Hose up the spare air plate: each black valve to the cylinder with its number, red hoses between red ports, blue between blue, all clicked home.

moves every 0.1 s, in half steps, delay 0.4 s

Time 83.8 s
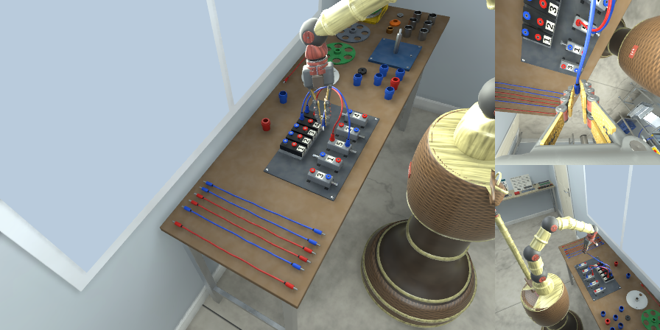C552 R541722470511595472598485489012e615601458

R581538597551464513500
R580550595551464515500
R580554592549466519500
R577552589548468521500
R566550575542472520500
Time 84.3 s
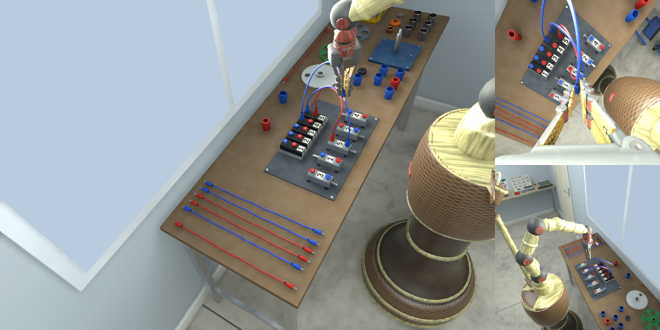C552 R561716493507599510599492513012e637593451

R547546552532480518500
R533544538527486514500
R527546530524490514500
R519554521523492512500
R513562510522496511500
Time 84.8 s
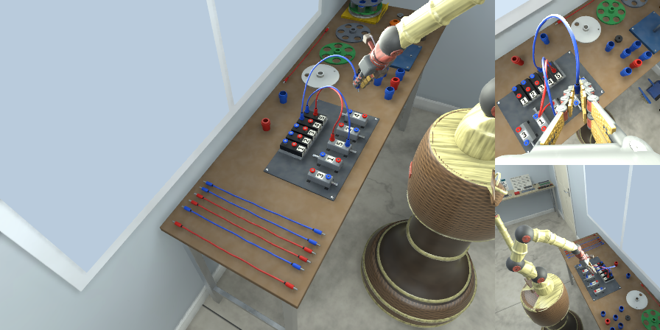C552 R579731515482587546592498539012e655597444

R508564507519498511500e511580494
R503558507518498509500e474536519
R498552510516498507500e450512533
R495546509515500509500e437508540
R493544511515500509500
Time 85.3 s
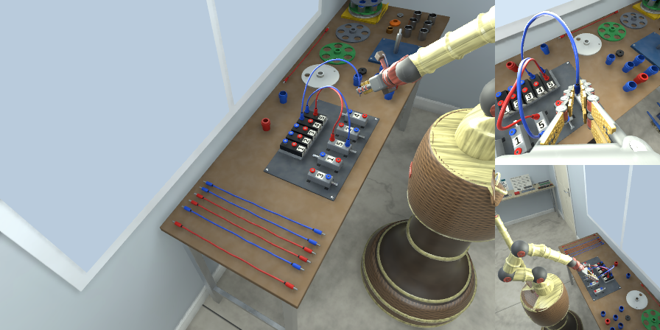C552 R585745520470573561590499545012e667620436

R493544516516500510500
R491546520517498512500
R489538522516498510500
R489532519513500507500
R494520515511500507500
